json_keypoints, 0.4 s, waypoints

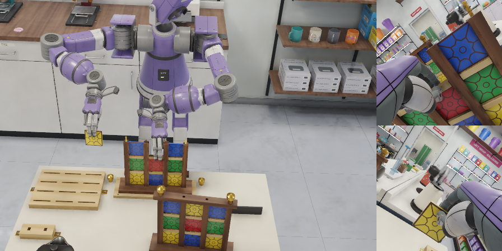R 562 -237 291, 50 0 -87, 87 0 50, 0, tips 21 66 112, 21 77 126, 5 77 125, -10 38 59. L 533 -1 169, 44 5 -89, -89 -9 -45, 12, tips 20 -65 111, 21 -85 125, 4 -97 125, -10 -38 59. Base. Camera 2001 85 1367, -81 2 -58, -1 100 5
{"right": {"points": [502.9, -237.5, 395.4, 553.6, -237.5, 286.2, 571.0, -237.5, 296.1], "thumb": [20.6, 65.7, 111.7], "index": [20.9, 77.1, 125.6], "middle": [4.6, 76.7, 125.3], "ring": [-9.8, 37.6, 58.7]}, "left": {"points": [479.4, -6.6, 276.7, 518.6, -2.1, 162.3, 546.7, 0.6, 176.4], "thumb": [20.0, -64.5, 111.1], "index": [20.5, -85.1, 125.2], "middle": [3.9, -97.0, 125.5], "ring": [-9.7, -37.9, 58.7]}, "base": [0.0, 0.0, 0.000]}

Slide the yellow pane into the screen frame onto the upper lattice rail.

{"right": {"points": [502.7, -237.6, 395.4, 553.3, -237.4, 286.1, 571.1, -237.4, 296.2], "thumb": [21.2, 70.1, 108.9], "index": [20.5, 69.4, 124.7], "middle": [4.8, 73.3, 124.4], "ring": [-9.9, 37.4, 59.0]}, "left": {"points": [479.4, -6.5, 276.8, 511.5, -2.7, 158.9, 553.8, 1.4, 180.0], "thumb": [18.3, -57.7, 116.4], "index": [20.5, -101.4, 124.5], "middle": [4.0, -97.1, 125.5], "ring": [-9.7, -38.0, 58.6]}, "base": [0.2, 0.1, 0.000]}
